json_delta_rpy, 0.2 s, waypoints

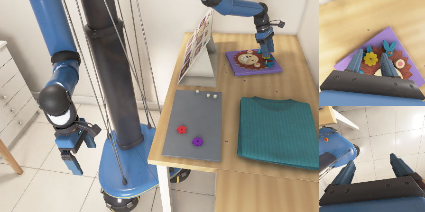R 430 -301 177, 9 4 -100, 76 -64 5, 94. L 209 747 60, 39 12 -91, 29 -96 0, 48. Base. Camera 977 -297 794, -67 33 -67, 50 86 -8

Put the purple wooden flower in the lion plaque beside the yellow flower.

{"right": {"position": {"x": -0.1, "y": -0.6, "z": -0.1}, "rotation": {"roll": 0.1, "pitch": 0.0, "yaw": 0.0}}, "left": {"position": {"x": 19.6, "y": -13.0, "z": 25.8}, "rotation": {"roll": -2.2, "pitch": 1.3, "yaw": -4.5}}, "base": {"forward": 0.1, "left": 0.2, "turn_left": 0.0}}
